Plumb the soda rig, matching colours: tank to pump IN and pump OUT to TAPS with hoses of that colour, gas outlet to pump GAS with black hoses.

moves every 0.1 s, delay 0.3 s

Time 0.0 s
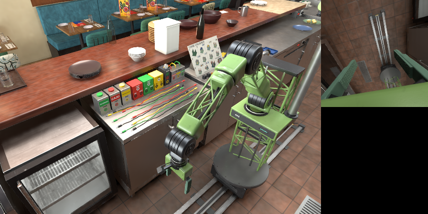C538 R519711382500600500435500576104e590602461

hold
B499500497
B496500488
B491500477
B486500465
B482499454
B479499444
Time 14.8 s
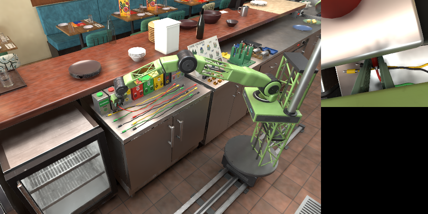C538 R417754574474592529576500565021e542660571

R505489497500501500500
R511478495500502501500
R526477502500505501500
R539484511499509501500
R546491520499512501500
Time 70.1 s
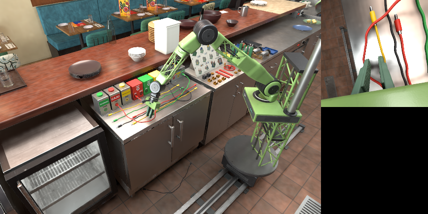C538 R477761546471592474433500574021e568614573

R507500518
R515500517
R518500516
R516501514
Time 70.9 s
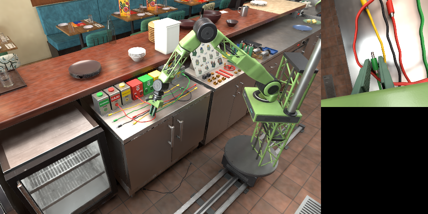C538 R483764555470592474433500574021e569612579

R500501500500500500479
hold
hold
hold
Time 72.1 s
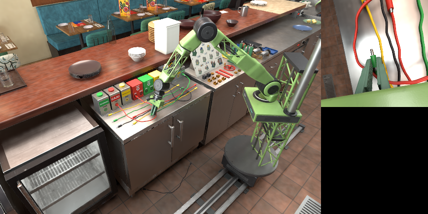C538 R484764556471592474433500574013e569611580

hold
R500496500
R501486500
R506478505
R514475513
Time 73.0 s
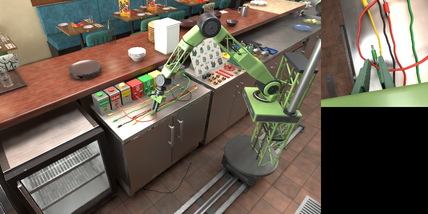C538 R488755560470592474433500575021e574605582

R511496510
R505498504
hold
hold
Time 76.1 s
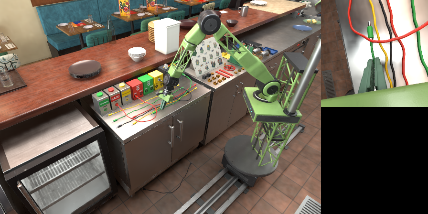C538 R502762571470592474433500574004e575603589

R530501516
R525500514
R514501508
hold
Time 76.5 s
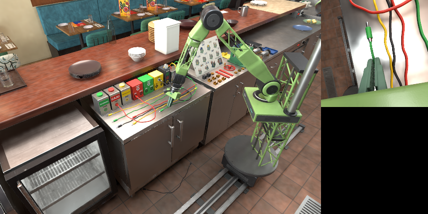C538 R516762579471592474433500575004e580598595

R500501500
hold
hold
hold
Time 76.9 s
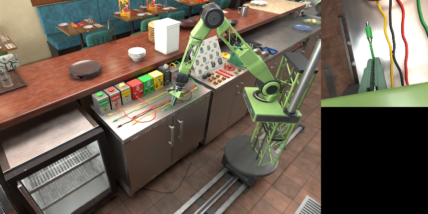C538 R521762582471592474433500574004e582596598

R500500500500500500516
hold
hold
hold
hold
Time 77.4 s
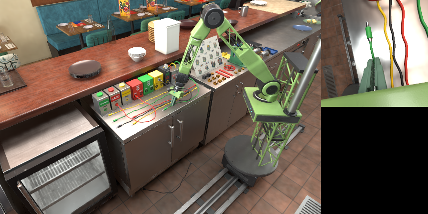C538 R521762582471592474433500574004e582596598

hold
R500498500
R500490499
R497482498
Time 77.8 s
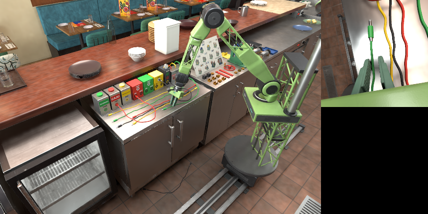C538 R521762582471592474433500574021e582596598

R490481492
R481486486
R477491482
R476493483
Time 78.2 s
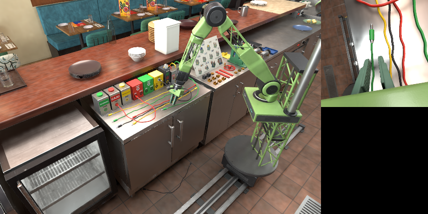C538 R520757581471592474433500574021e584594597

R479494485
R483495488
R490497493
hold
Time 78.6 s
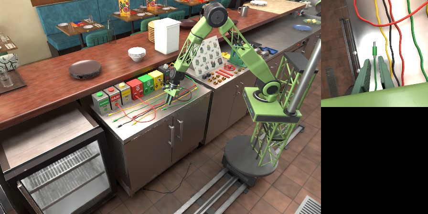C538 R511753574471592474433500574021e585593592

hold
hold
hold
hold
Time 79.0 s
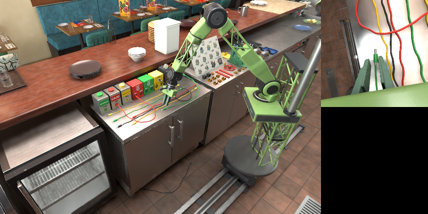C538 R507752572471592474433500574021e584594590

hold
R500502500500504500500
R499506500500509500500
R498511499500513500500
R498515500500515500500
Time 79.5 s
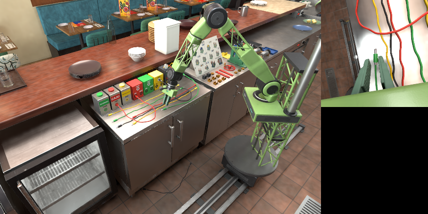C538 R507752572471592474434500575021e584594590

R499519500501512500500
R500522501501506500500
R500517500500502500500
R500509501
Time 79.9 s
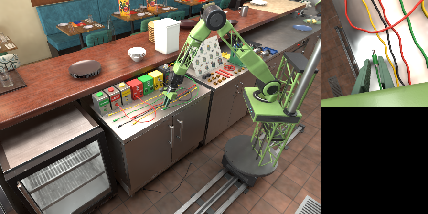C538 R507757572467592480449500586021e582596588

hold
hold
hold
R500501499500500500479
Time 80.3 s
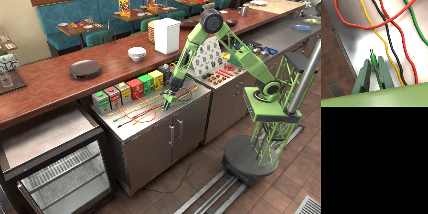C538 R507763572466592481452500588021e578600587

hold
R500501500
hold
hold
hold
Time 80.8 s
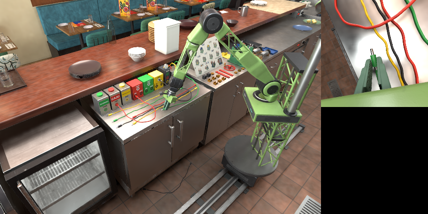C538 R507764572466592481452500588013e578601587

hold
R500488500
R499475501500501500500
R499469503500504501500
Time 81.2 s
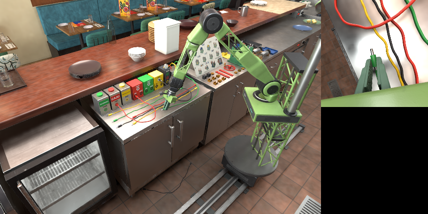C538 R507764572466592481452500588012e577601587

R498472505501506501500
R498474505501506500500
R498474505501506500500
R497478506501507500500
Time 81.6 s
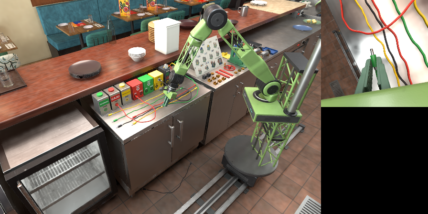C538 R506754573465592483455500589012e583595587

R497480506501507500500
R498482506501507500500
R498482505501506501500
R498481505500506501500
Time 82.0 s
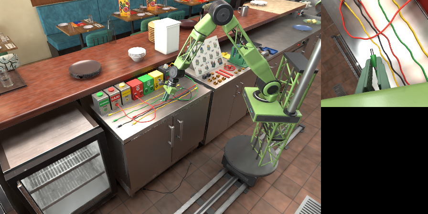C538 R505744575463592487464498593012e590589587

R498480506500507500500
R497479507501508499500
R497478506501508500500
R498478507501508500500
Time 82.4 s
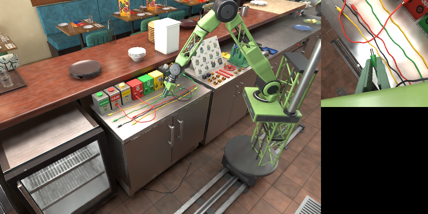C538 R504736577461592491473498596012e596584587

R497477508501509500500
R496471510502511500500
R496466512502513500500
R496463515502515500500
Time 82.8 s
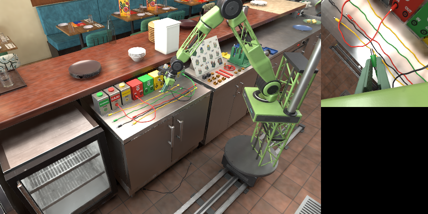C538 R503726580461592497484496599012e601580587

R496464518502517500500
R495475523502518500500
R497490528502519500500
R497510532502519500500
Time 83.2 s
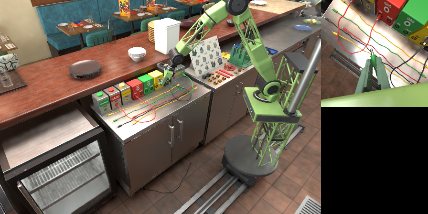C538 R502712586462592507504494600012e609575587

R496529532502518499500
R494542530502518499500
R492547528502518499500
R491547526502518499500
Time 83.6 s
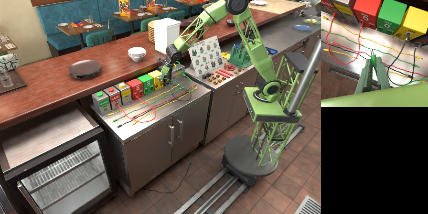C538 R500710598465592520531491595012e609574589

R490547524502518499500
R489547522502518499500
R489547521502517499500
R488543522502515499500
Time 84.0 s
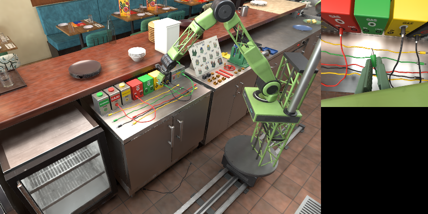C538 R497730610474592530554488583012e594585592

R487535522501511500500
R486525520501507500500
R487516517
R490509512500501500500
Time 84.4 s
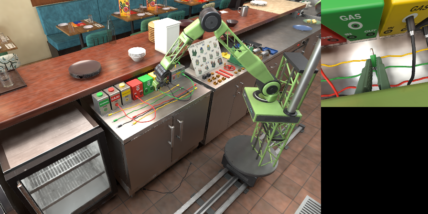C538 R491749619483591538572485568012e577601594

hold
hold
hold
R500500500
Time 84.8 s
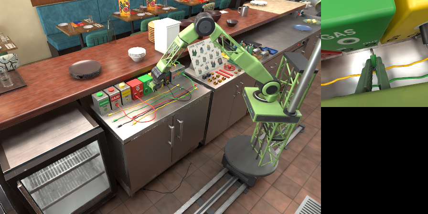C538 R487756626485591539575485564012e570609598

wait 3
R498500502
R497500505
R495500507
R494500508
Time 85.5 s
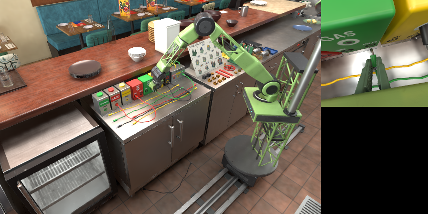C538 R487755626485591539575485564012e570609599

R493500508
R493500509501500501500
R491500512
R492500511502500502500
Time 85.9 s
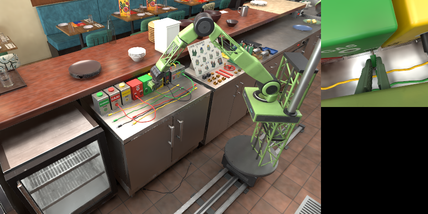C538 R485755628485591539575485564012e569610600

R492500513
R491501513
R492500513502500503500
hold
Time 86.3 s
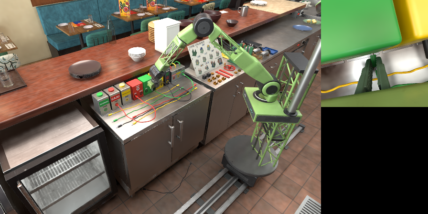C538 R483755630485591539575485564012e569611601

R495500507502500501500
R498500503501500500500
R499500501
R500500500501500500500
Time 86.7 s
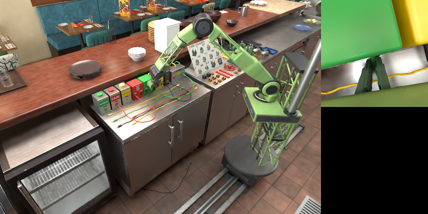C538 R483755631485591538575486564012e568611602

hold
hold
R501500501500500500510
R501500501500500500509
hold
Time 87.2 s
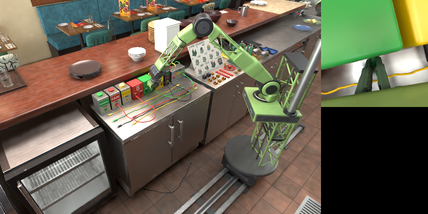C538 R483755631485591538575485564012e569611602

hold
hold
hold
R500498499
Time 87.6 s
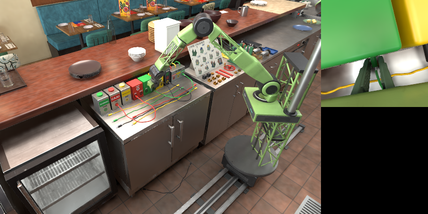C538 R483755631485591538575485564021e569611602

R503487495500501500500
R509475490500503500500
R522470488500509501500
R533473490499514501500
R537476493499518501500
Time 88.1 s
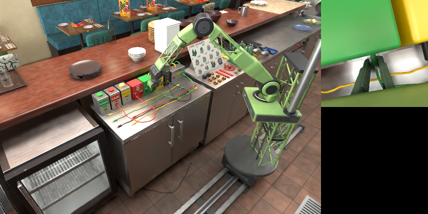C538 R483754630485591538575485564021e570610601

R538481497499520501500
R535488501499520501500
R532492505499520502500
R529495507500521502500
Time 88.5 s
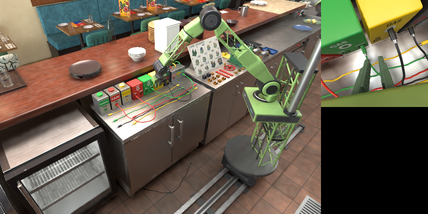C538 R495742626491591540586487549021e579599598

R528497509500521501500
R526499510500520501500
R526501512500520501500
R525502512500520502500
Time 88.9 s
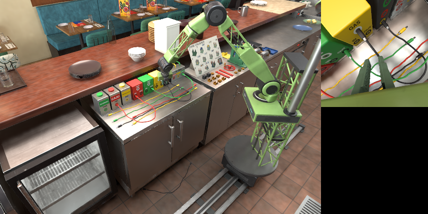C538 R509738627500592540597490522021e586593599

R523502514500520502500
R522504515500520502500
R521506516500520501500
R520508518501519501500
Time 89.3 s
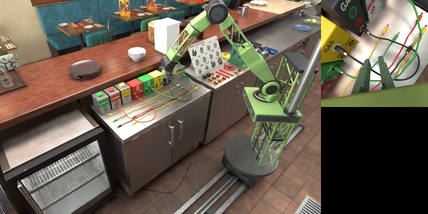C538 R520738632510592539599493492021e588591602

R518510519501520501500
R516513522501520502500
R514516524501520502500
R512518526501519501500
